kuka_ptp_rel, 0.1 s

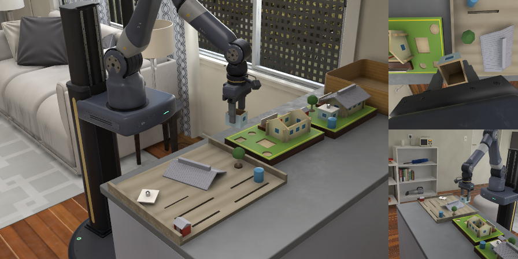R joints -11 38 87 0 55 5, 509 86 162, 0 0 -100, 10 -100 0, 47. Torso joints 544. Base. Camera 1328 -1075 822, -59 68 -44, 76 64 -3

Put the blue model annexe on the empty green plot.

PTP_REL {A1 -2.15, A2 1.90, A3 -3.23, A4 0.09, A5 1.18, A6 5.40}
GRIP(35.9)
